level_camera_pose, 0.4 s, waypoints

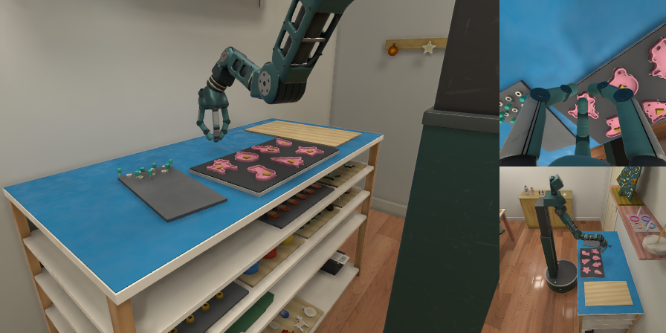R -114 245 959, 1 100 0, 96 -1 -29, 19, tips 0 -18 152, 16 9 152, -15 9 152. Base. Camera 1115, 0 34 94, 100 1 0
R472561490501600500596499471019t500500500i500500500m500500500 B500500500

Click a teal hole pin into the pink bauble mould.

R440564470500600500599500515020t500499501i501500500
